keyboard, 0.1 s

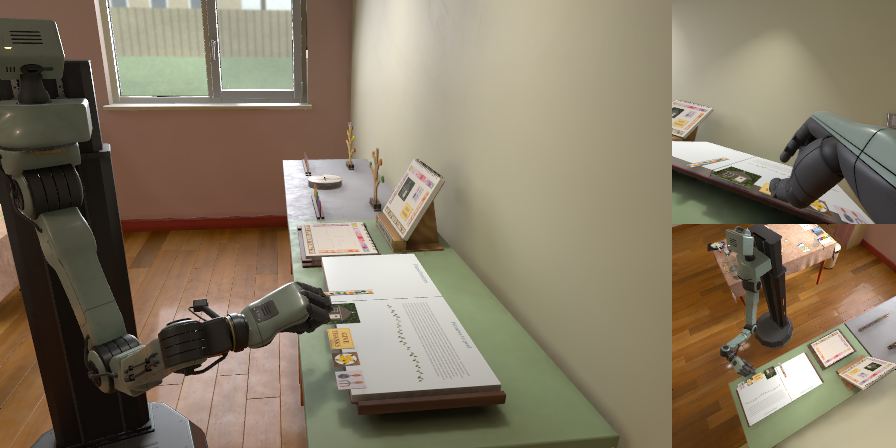R -32 488 827, 59 58 57, 68 -74 5, 16, tips 20 32 148, 20 81 150, 8 52 90, -14 48 79. Base. Camera 559, 0 34 94, 100 -1 0

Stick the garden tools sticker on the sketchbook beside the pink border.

> a2 s21 l3
